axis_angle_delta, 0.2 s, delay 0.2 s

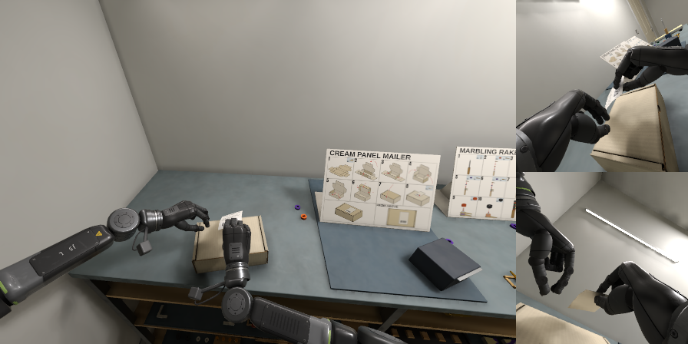R 496 89 162, 93 14 -33, 34 -1 94, 0, tips 15 39 124, 18 50 124, 6 45 63, -10 43 56, -22 42 51. L 510 182 134, 25 -45 -86, -54 67 -51, 5, tips 15 -37 125, 24 -57 126, 6 -57 125, -10 -40 66, -22 -39 59. Base. Head 0 35. Camera 80 2 650, 82 0 -57, 0 -100 0

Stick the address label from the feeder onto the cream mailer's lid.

right position: -0.5 0.3 -3.1; rotation: 0.87 0.43 -0.24 12.3; thumb: 0.1 0.7 -0.2; index: 0.0 -0.7 -0.3; middle: 0.0 0.0 0.1; ring: 0.0 0.0 0.0; little: 0.1 0.0 0.0
left position: 0.5 0.0 -0.3; rotation: -0.91 -0.11 -0.40 0.1; gripper: 0.5; index: 0.0 0.0 0.0; middle: 0.0 0.0 0.0; ring: 0.0 0.0 0.0; little: 0.0 0.0 0.0
base: 0.0 0.0 0.0
